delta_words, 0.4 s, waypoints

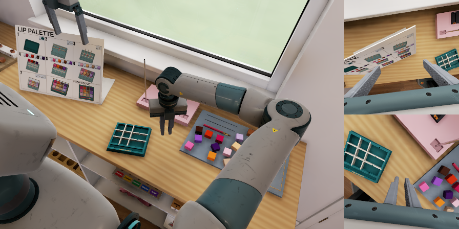R 19 721 537, 0 100 0, 99 0 16, 18. L -369 496 820, 0 100 0, 89 0 -45, 128. Base. Camera 813, 4 76 65, 100 -6 0

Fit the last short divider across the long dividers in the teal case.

R right 169 down 1 near 24 ccw 21 tipright 1 L tipaway 0 B500500500
